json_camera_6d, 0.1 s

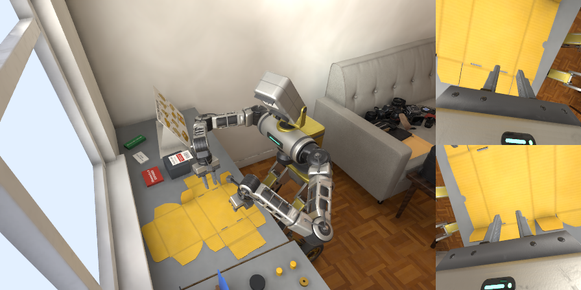R -32 178 1224, 19 87 46, -85 38 -36, 32. L 93 260 1143, -11 56 82, 84 -39 38, 36. Base. Camera 1000, -8 -78 -62
{"right": {"position": [-0.032, 0.178, 1.224], "rotation": [0.490, 0.326, -0.808, -0.851, 0.380, -0.363], "gripper": 0.032}, "left": {"position": [0.093, 0.260, 1.143], "rotation": [-0.535, -0.728, 0.429, 0.838, -0.392, 0.380], "gripper": 0.036}, "base": [0.000, 0.000, 0.000]}

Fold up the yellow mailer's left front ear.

{"right": {"position": [-0.008, 0.214, 1.205], "rotation": [0.476, 0.253, -0.842, -0.852, 0.373, -0.369], "gripper": 0.056}, "left": {"position": [0.117, 0.270, 1.134], "rotation": [-0.621, -0.629, 0.467, 0.781, -0.445, 0.439], "gripper": 0.028}, "base": [0.000, 0.000, 0.000]}
